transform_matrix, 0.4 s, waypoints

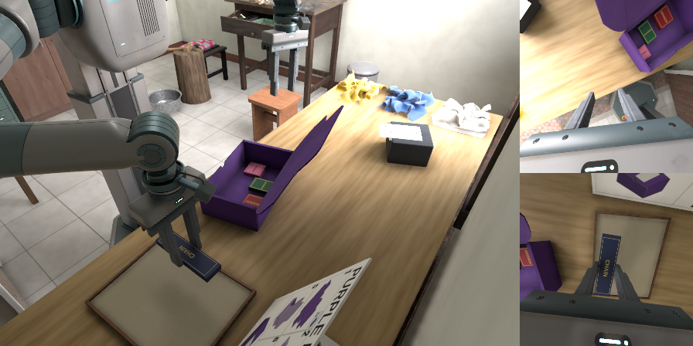R 595 -390 89, 1 0 -100, -11 -99 0, 38. L 504 164 178, 1 -11 -99, -38 -92 9, 56. Base. Camera 950 -649 617, -43 64 -63, 85 53 -4
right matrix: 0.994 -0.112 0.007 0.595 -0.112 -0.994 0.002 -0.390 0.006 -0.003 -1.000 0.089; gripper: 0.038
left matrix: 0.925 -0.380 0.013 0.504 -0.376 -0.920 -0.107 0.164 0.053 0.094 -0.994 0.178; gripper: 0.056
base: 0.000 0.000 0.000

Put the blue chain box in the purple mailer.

right matrix: 0.766 -0.643 0.002 0.567 -0.643 -0.766 -0.005 -0.276 0.005 0.002 -1.000 0.121; gripper: 0.026
